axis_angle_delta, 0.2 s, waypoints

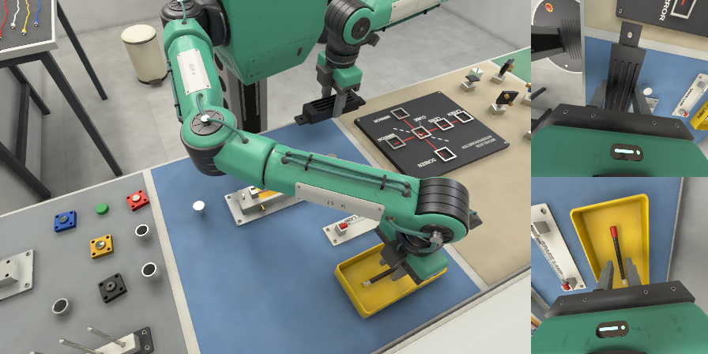R 776 -185 33, 0 0 -100, 99 -14 0, 23. L 417 -42 121, 0 0 -100, 99 -17 0, 44. Base. Camera 832 -506 606, -52 33 -79, 55 83 -1

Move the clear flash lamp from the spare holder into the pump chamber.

right position: -1.7 0.7 3.6
left position: -0.1 0.0 0.1; rotation: -0.41 -0.90 0.11 0.1; gripper: 3.8
base: 0.0 0.0 0.0
